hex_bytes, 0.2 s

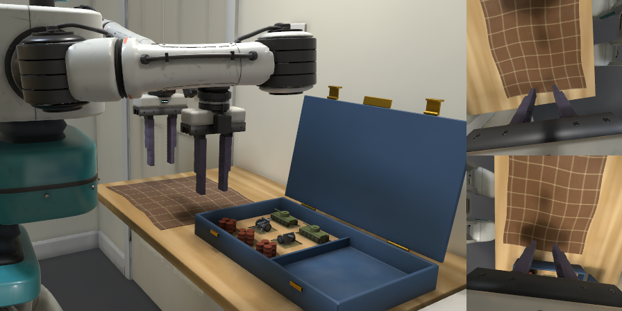R -35 299 970, 0 100 0, 85 0 53, 43. L -176 299 1188, 0 100 0, -84 0 -54, 44. Base. Camera 364, 1 23 97, 100 -3 0

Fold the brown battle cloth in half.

7F780E934800800800AAA80280493780180281CA8C800800800
